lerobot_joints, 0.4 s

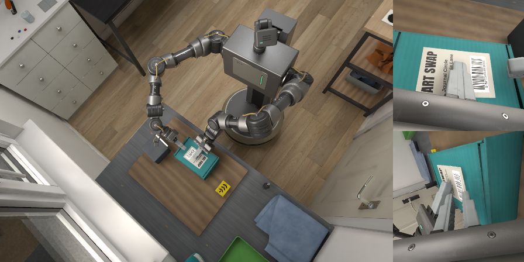R joints 102 30 -118 74 -11 44 -11, 665 -95 113, 5 85 -53, 1 -53 -85, 13. L joints 114 -2 -123 96 -52 -33 -2, 665 -11 97, 80 -14 -58, -17 -99 0, 0. Torso joints 641. Base. Camera 792 333 1478, -17 -29 -94, -58 80 -14
{"right_j1.pos": 101.8, "right_j2.pos": 30.3, "right_j3.pos": -117.8, "right_j4.pos": 74.1, "right_j5.pos": -11.1, "right_j6.pos": 44.2, "right_j7.pos": -11.4, "right_grip.pos": 12, "left_j1.pos": 114.5, "left_j2.pos": -2.1, "left_j3.pos": -123.2, "left_j4.pos": 96.2, "left_j5.pos": -51.9, "left_j6.pos": -33.5, "left_j7.pos": -2.3, "left_grip.pos": 0, "t1.pos": 640.7, "forward.pos": 0.0, "left.pos": 0.0, "turn_left.pos": 0.0}

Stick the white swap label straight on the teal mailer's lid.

{"right_j1.pos": 106.5, "right_j2.pos": 35.4, "right_j3.pos": -118.3, "right_j4.pos": 77.0, "right_j5.pos": -13.6, "right_j6.pos": 47.8, "right_j7.pos": -11.7, "right_grip.pos": 12, "left_j1.pos": 114.1, "left_j2.pos": -2.0, "left_j3.pos": -123.2, "left_j4.pos": 95.8, "left_j5.pos": -51.6, "left_j6.pos": -32.8, "left_j7.pos": -2.8, "left_grip.pos": 51, "t1.pos": 640.2, "forward.pos": 0.1, "left.pos": 0.0, "turn_left.pos": 0.0}
